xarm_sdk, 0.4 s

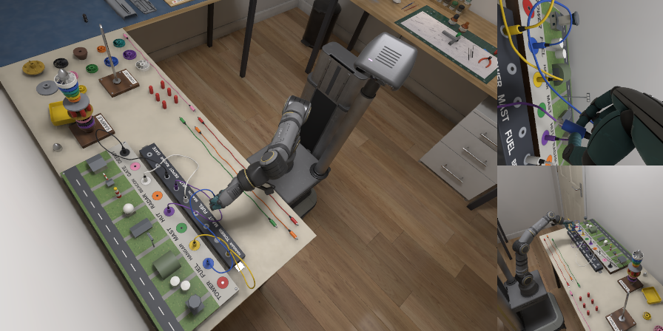R 534 104 142, 26 -56 -79, 96 27 12, 2, tips 15 28 90, 16 47 91, 6 38 53. Base. Camera 805 411 987, -43 -33 -84, -75 65 13
arm.set_servo_cartesian([533.7, 104.0, 142.1, 171.1, 37.3, 100.2])
arm.set_gripper_position(17)
arm.move_thumb(15.1, 28.2, 90.3)
arm.move_index(16.0, 47.2, 91.4)
arm.move_middle(5.5, 37.5, 52.9)
base.move(0.0, 0.0, 0.0)

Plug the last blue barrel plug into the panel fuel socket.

arm.set_servo_cartesian([568.8, 65.5, 101.4, 173.1, 55.6, 105.3])
arm.set_gripper_position(0)
arm.move_thumb(16.1, 32.2, 88.8)
arm.move_index(16.1, 43.2, 88.9)
arm.move_middle(5.5, 37.7, 53.7)
